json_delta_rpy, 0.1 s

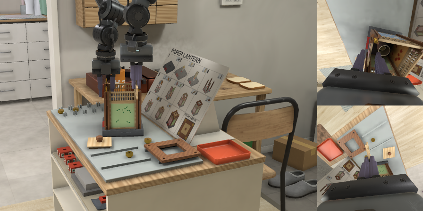R 338 -181 1003, 0 0 -100, -94 33 0, 4. L 327 58 913, 0 0 -100, 94 -34 0, 31. Base. Camera -182 -1397 1362, 42 85 -31, 90 -44 2

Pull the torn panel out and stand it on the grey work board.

{"right": {"grip": 0.00}, "left": {"position": {"x": 0.0, "y": -0.2, "z": -4.5}}}
